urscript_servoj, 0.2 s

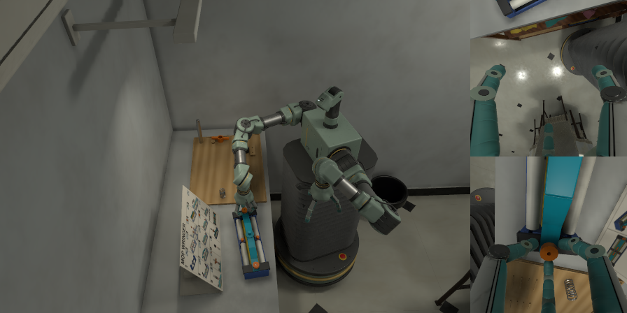R joints 98 -4 -106 74 -105 91 -100, 499 94 89, 0 -1 -100, 85 -53 1, 38, tips 0 -28 146, 23 13 146, -24 14 146. L joints 153 76 -109 130 -108 146 -89, 253 361 329, 0 0 -100, 0 -100 0, 142, tips 0 82 147, 71 -41 147, -71 -41 147. Torso joints 301. Base. Camera 813 1202 1624, -18 -68 -71, -95 31 -6
servoj([1.7111, -0.0724, -1.8574, 1.2963, -1.8289, 1.5938, -1.7378]) # right
rq_move(186) # right
set_thumb([0.000, -0.028, 0.146]) # right
set_index([0.023, 0.013, 0.146]) # right
set_middle([-0.024, 0.014, 0.146]) # right
servoj([2.6637, 1.3198, -1.8946, 2.2690, -1.8925, 2.5459, -1.5475]) # left
rq_move(0) # left
set_thumb([0.000, 0.082, 0.147]) # left
set_index([0.071, -0.041, 0.147]) # left
set_middle([-0.071, -0.041, 0.147]) # left
set_torso([0.301])
set_base([0.000, 0.000, 0.0000])

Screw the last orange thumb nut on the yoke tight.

servoj([1.7331, -0.0757, -1.8922, 1.2983, -1.7770, 1.5552, -2.3561]) # right
rq_move(197) # right
set_thumb([0.000, -0.023, 0.146]) # right
set_index([0.020, 0.012, 0.146]) # right
set_middle([-0.021, 0.012, 0.146]) # right
